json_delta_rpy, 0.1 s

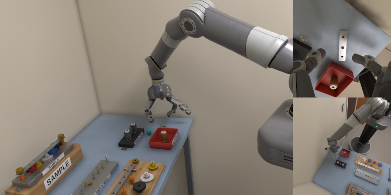R 736 -130 911, 4 -3 -100, -64 -77 0, 64, tips 0 -54 176, 30 124 157, 0 33 161, -30 124 157. Base. Camera -104 815 1527, 65 -66 -37, -74 -66 -13

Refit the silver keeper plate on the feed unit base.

{"arm": {"position": {"x": -0.1, "y": -0.2, "z": -4.5}, "rotation": {"roll": 0.6, "pitch": 0.6, "yaw": 0.3}, "grip": 0.35, "thumb": {"thumb_x": 0.0, "thumb_y": 3.9, "thumb_z": -6.0}, "middle": {"middle_x": 0.0, "middle_y": -1.0, "middle_z": 0.0}}}
